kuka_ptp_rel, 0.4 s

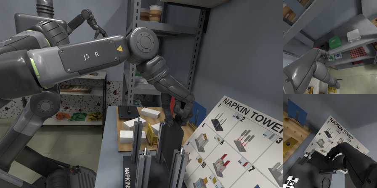R joints 124 117 -109 116 65 -70 23, 306 -576 209, 4 -4 -100, 92 -39 5, 0, tips 15 41 125, 25 54 125, 6 55 126, -10 43 56, -22 42 51. L joints -11 89 54 116 92 -95 25, 338 425 401, 0 0 -100, -100 0 0, 96, tips 15 12 123, 21 -106 124, 4 -106 125, -13 -107 122, -28 -104 102. Torso joints 337. Base. Camera 39 -859 399, 46 83 -30, 88 -46 9

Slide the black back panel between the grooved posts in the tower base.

R: PTP_REL {A1 -2.30, A2 1.02, A3 -5.76, A4 -0.61, A5 -3.66, A6 7.35, A7 1.84}
R: GRIP(0.2)
L: PTP_REL {A1 0.00, A2 0.04, A3 0.00, A4 -0.05, A5 0.02, A6 0.01, A7 -0.01}
